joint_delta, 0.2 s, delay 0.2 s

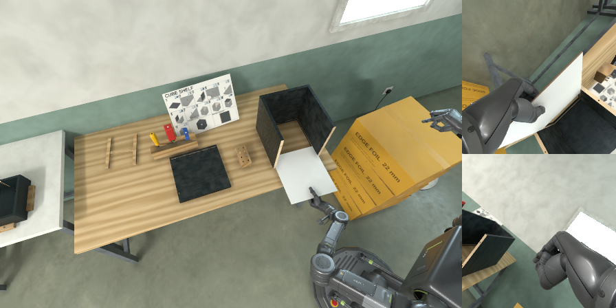R joints 89 111 -45 123 84 -40 27, 419 -451 1180, 71 0 -70, 70 0 71, 0, tips 21 44 80, 18 48 125, 6 43 75, -10 40 66, -23 39 60. L joints 77 15 -106 92 -5 -61 -94, 604 -46 773, 88 -43 20, -27 -12 95, 0, tips 15 -41 124, 20 -55 125, 3 -51 124, -13 -48 120, -27 -50 108. Torso joints 193. Base. Camera 522 613 2033, 38 -35 -86, -69 -72 -2

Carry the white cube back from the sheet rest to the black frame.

Rt501500500i500500500m500500500r500500500l500500500 L507461510416523549489500t500456471i499524488m503516490r501502499l500500500 B500500500
